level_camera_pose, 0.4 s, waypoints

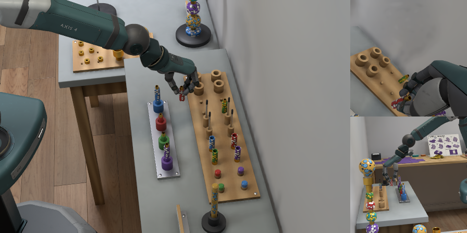R -11 1097 1130, 1 100 0, 98 -1 20, 7, tips 16 36 124, 24 58 125, 6 57 125. Base. Camera 1210, -2 73 68, 100 2 0
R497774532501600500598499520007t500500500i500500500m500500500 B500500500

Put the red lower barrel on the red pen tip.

R483775524500600500599500516000t501511496i499495498m500494497
